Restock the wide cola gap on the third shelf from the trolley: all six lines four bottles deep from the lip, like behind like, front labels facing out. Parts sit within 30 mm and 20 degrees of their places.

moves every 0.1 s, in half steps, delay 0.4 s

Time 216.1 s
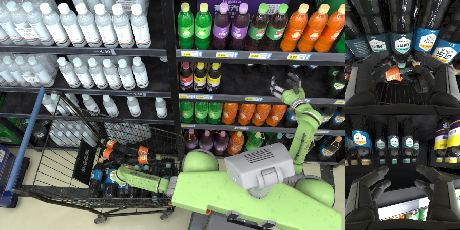C562 R607785439478525594403500477059t518462647i518538646m482537647r482463647e613833337 L415939373502597523400500509059t518538647i518462647m482462647r482538647e487865338

L508510546517500499500t500489500i500511500m500512500r500488500
L508512560523500498500t500493499i500510498m500510498r500490498
L509516563526500497500t500499500i500501500m500501500r500499500
L509518558526500497500t500495499i500507499m500506499r500494499
L505522543519500499500t500485495i500520493m500520493r500480493
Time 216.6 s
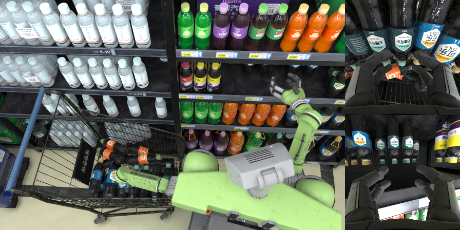C562 R607785439478525594403500477059t518462647i518538646m482537647r482463647e613833337 L416941379502596529400500509039t518527647i518472647m482472647r482528647e487865339

L506532524t500500501i500499500m500499500r500501500
L503536513i500493502m500493502r500507502
L502536509
L502530507t500503500
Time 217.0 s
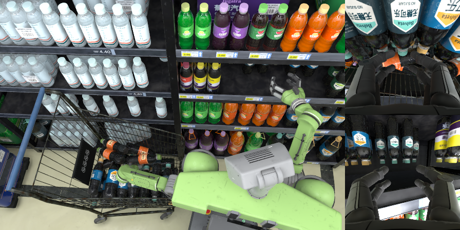C562 R607785439478525594403500477059t518462647i518538646m482537647r482463647e613833337 L418944391504590543400500509028t518522646i518478646m482478646r482522646e485864340

L501522504
L501518502
L501518502
L504512501
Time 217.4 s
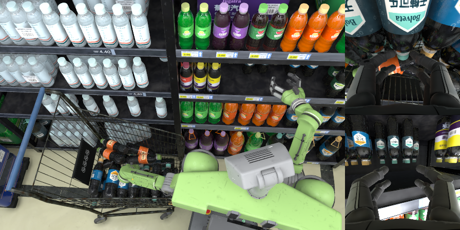C562 R607785439478525594403500477059t518462647i518538646m482537647r482463647e613833337 L418952394504589545400500509031t518524647i518477646m482476646r482524646e481863342

L504506499
hold
Li500497501
Lm500501500r500499500
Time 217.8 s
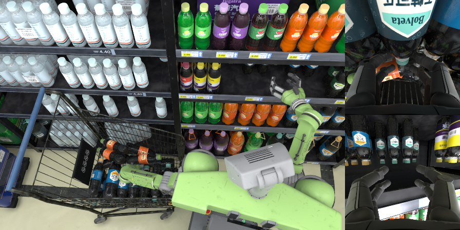C562 R607785439478525594403500477059t518462647i518538646m482537647r482463647e613833337 L418956395504589545400500509031t518525646i518477646m482476646r482524646e478862343

Lt500494500i500498500m500506500r500494500
L505502497502498501500t500489500m500511500r500489500
Lt500489500m500511500r500489500
Lt500497499i500507499m500505498r500495498
Lt500486492i500527489m500520489r500480489
Lt500473484i500542476m500534477r500466477
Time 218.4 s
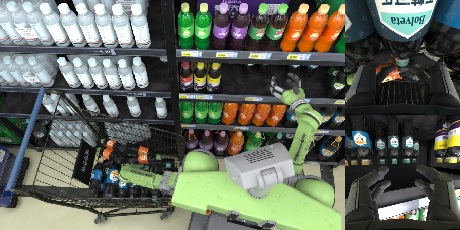C562 R607785439478525594403500477059t518462647i518538646m482537647r482463647e613833337 L418956395504589545400500509027t518521646i518478646m482479646r482521646e478862344

Lt500468481i500543473m500534476r500466476
Lt500467481i500544473m500531479r500469479
hold
Li500543473
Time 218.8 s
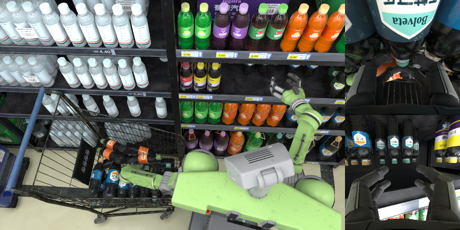C562 R607785439478525594403500477059t518462647i518538646m482537647r482463647e613833337 L418957395504589546400500508019t518517646i518482645m482495641r482505641e479862343

L501488496504500501500
L502474494506500502500
L500462494508500500500t500471484i500539477m500527482r500473482
L500458494508500500500t500477489i500531484m500520489r500480489
L500460494508500500500t500483494i500523491m500512495r500488495
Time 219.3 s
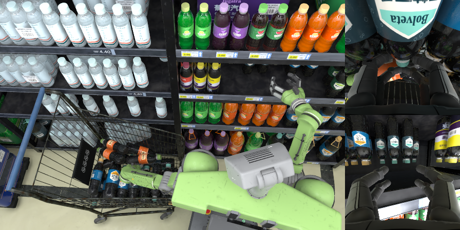C562 R607785439478525594403500477059t518462647i518538646m482537647r482463647e613833337 L418957395504589546400500508017t518516645i518483645m482495641r482505641e478862343

L500458492508500500500t500482493i500524490m500512494r500488494
L498450491511500499500t500479490i500529486m500517490r500483490
L500442492513500499500t500475487i500535481m500522486r500478486
L500436492513502499500t500472485i500539477m500526483r500474483
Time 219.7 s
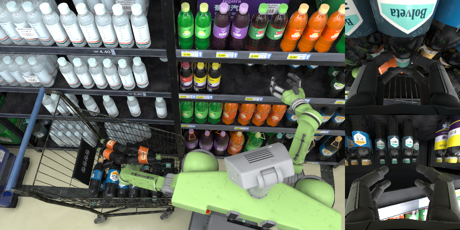C562 R607785439478525594403500477059t518462647i518538646m482537647r482463647e613833337 L418949394504586551400500508017t518517645i518483645m482495642r482505642e483864340

L500436494515502498500t500470483i500542473m500529479r500471479
L501450513513500497500t501469481i500545470m500531477r500469477
L504470538509500498500
L507486558504500499500t500469482
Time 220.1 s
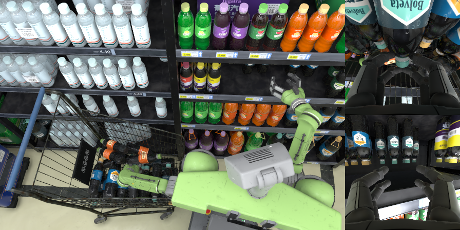C562 R607785439478525594403500477059t518462647i518538646m482537647r482463647e613833337 L418939393504582557400499508017t518516645i518482646m482495642r482505642e487865337

L506494562504500501500
L506498562504500501500
L506498562
L506498560502500499500
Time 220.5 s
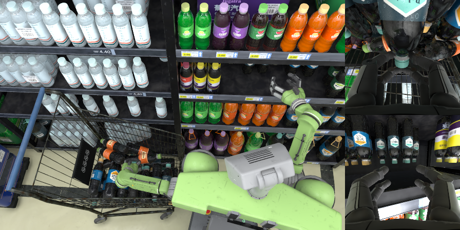C562 R607785439478525594403500477059t518462647i518538646m482537647r482463647e613833337 L419931396505577563400500508016t518515645i518482645m482495641r482505641e488865337

L507500558
L505504547502500501500
L505508535
L503506518
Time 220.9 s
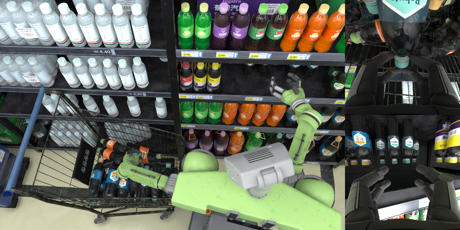C562 R607785439478525594403500477059t518462647i518538646m482537647r482463647e613833337 L420931410505576565400500508016t518515645i518482646m482495641r482505641e486864341

hold
L501496498
hold
hold
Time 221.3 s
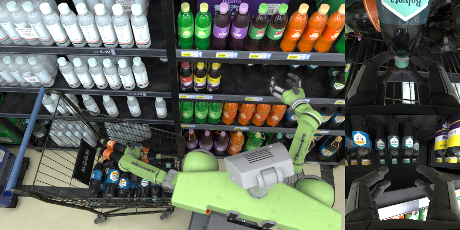C562 R607785439478525594403500477059t518462647i518538646m482537647r482463647e613833337 L421933421506575566400500508016t518515645i518482646m482495641r482505641e483863346

L501498498
Lt501480490i500533483m500522487r500478487
L501498498t500495498i500509497m500506497r500494497
Lt500501500i500499500m500499500r500501500
Lt500501500i500499500m500499500r500501500
Lt500501500i500499500m500499500r500501500
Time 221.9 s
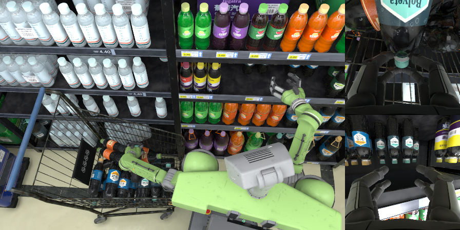C562 R607785439478525594403500477059t518462647i518538646m482537647r482463647e613833337 L420933422505575566400500508017t518515645i518482646m482495641r482505641e482863346

Lt500501500i500499500m500499500r500501500
Lt500506500i500494500m500489502r500511502
Lt500514500i500487500m500481503r500520503
Lt500518500i500483500m500475503r500525503
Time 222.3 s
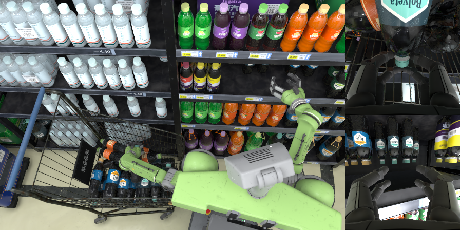C562 R607785439478525594403500477059t518462647i518538646m482537647r482463647e613833337 L420933422505575566400500508023t518518646i518480646m482493642r482507642e482863346

Lt500519500i500482500m500475502r500525502
Lt500515500i500485500m500479501r500521501
Lt500509501i500491500
Lt500503500i500496500
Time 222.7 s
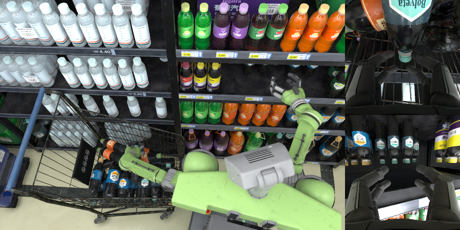C562 R607785439478525594403500477059t518462647i518538646m482537647r482463647e613833337 L420933422505575566400500508041t518529646i518471646m482479645r482521645e482863346

hold
hold
hold
hold
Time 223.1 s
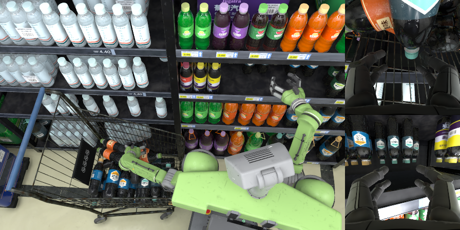C562 R607785439478525594403500477059t518462647i518538646m482537647r482463647e613833337 L420933422505575566400500508076t518546646i518455647m482456646r482544646e482863346

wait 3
L501494496
L500482492
L499468487
L500460484
L500458484
L501454482
L500456471499500502500
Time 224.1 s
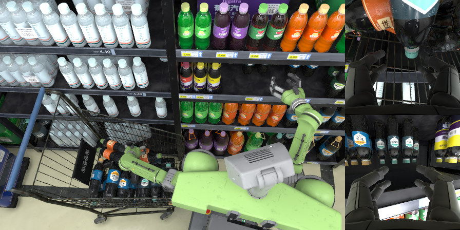C562 R607785439478525594403500477059t518462647i518538646m482537647r482463647e613833337 L420932421505575566400500508076t518546646i518454647m482455646r482545646e483863346

L502476442493498504500
L502500418488494507500
L503520401485494510500
L504530397482494512500
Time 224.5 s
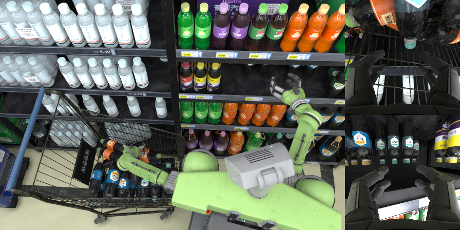C562 R607785439478525594403500477059t518462647i518538646m482537647r482463647e613833337 L420922417505575566400500508076t518546646i518454647m482455646r482545646e487864343

L504530405484494512500
L504526420487494509500
L502520440490496506500
L500512463493498504500
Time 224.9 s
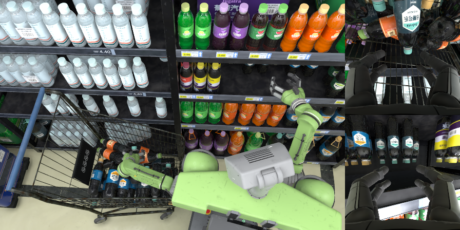C562 R607785439478525594403500477059t518462647i518538646m482537647r482463647e613833337 L420922402499580561400495505076t518546646i518454647m482455646r482545646e493865338

L500506479495498503500
L500502492
hold
hold
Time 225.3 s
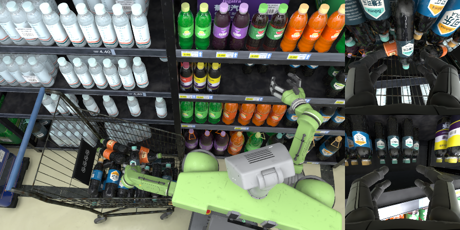C562 R608785439478525594403500477059t518462647i518538646m482537647r482463647e613833337 L421928386492585553401489502076t518546646i518454647m482455646r482545646e500867334

hold
L503496505493496502500
L506496510486492504500
L508494515479486507500
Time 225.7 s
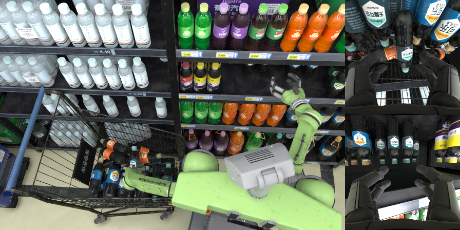C562 R607785439478525594403500477059t518462647i518538646m482537647r482463647e613833337 L420929383490586551401488501076t518546646i518454647m482455646r482545646e501867334

L510492517473482507500
L511492520472480511500
L512494518474482511500
L511496513480486511500
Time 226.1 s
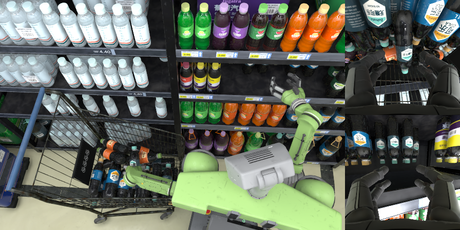C562 R607785439478525594403500477059t518462647i518538646m482537647r482463647e613833337 L421929384487589544401486498076t518546646i518454647m482455646r482545646e502867334

L507498510485490508500
L505500504493494504500
hold
hold
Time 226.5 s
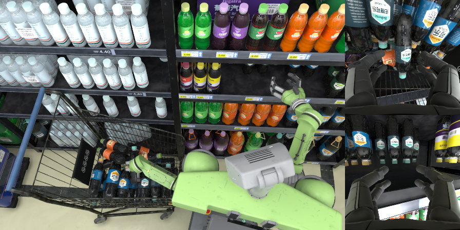C562 R608785439478525594403500477059t518462647i518538646m482537647r482463647e613833337 L423928388475594524403477488076t518546646i518454647m482455646r482545646e505867335

hold
L495516503
L490534506
L485550508
L483558510500498500500
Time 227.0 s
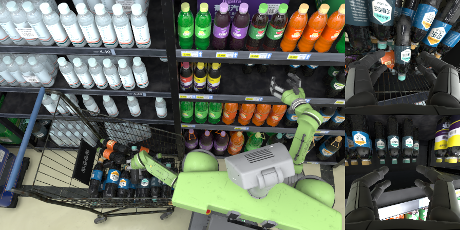C562 R607785439478525594403500477059t518462647i518538646m482537647r482463647e613833337 L423928389472594519404474486076t518546646i518454647m482455646r482545646e506867335

L483558510
L485552508
L488540507
L490532506
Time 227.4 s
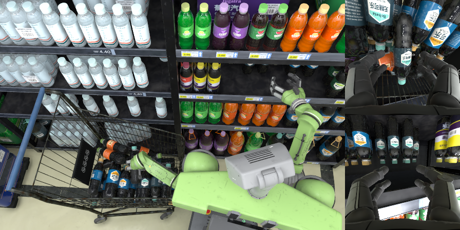C562 R608785439478525594403500477059t518462647i518538646m482537647r482463647e613833337 L421936390472594518404474486076t518546646i518454647m482455646r482545646e502867338

L493526504
L493522502
L498514501
hold
